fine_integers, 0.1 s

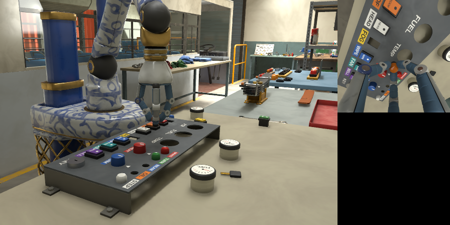R 452 -250 119, 0 1 -100, 100 6 0, 16, tips 0 -16 146, 14 8 146, -14 8 146. Base. Camera 846 -897 322, -47 85 -24, 88 48 1
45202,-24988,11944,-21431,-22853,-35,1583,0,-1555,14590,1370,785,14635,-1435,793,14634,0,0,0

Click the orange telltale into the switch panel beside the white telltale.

47082,-31072,11821,-21164,-23169,78,116,0,-809,14235,194,332,14033,-320,166,14050,0,1,0
